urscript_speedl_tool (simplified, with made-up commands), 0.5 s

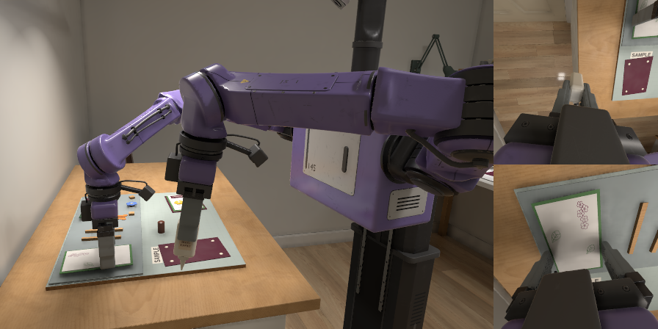R -286 392 736, 0 100 1, -32 -1 95, 91. L -83 246 544, -15 99 5, -6 -6 100, 23. Base. Camera 1268, 1 25 97, 100 -4 0

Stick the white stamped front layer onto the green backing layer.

right: speedl(in_tool([0.034, 0.001, -0.010, 0.00, 0.00, 0.00]), a=5)
right: rq_move(7)
left: speedl(in_tool([0.000, 0.000, 0.000, 0.00, 0.00, 0.00]), a=5)
left: rq_move(255)
set_base([0.000, 0.000, 0.000])
